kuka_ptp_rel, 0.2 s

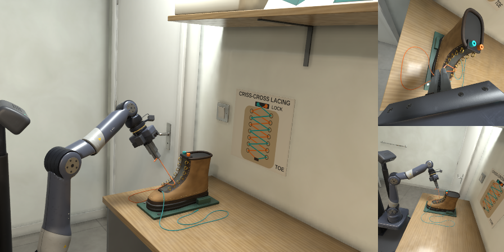R joints -22 14 45 -27 98 -20, 506 71 200, 48 -30 -82, 41 -76 51, 4. Torso joints 172. Base. Camera -205 -1167 642, 56 80 -21, 83 -56 6

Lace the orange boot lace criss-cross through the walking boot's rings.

PTP_REL {A1 5.32, A2 -3.19, A3 2.07, A4 7.91, A5 -4.96, A6 -17.54}
GRIP(0.2)
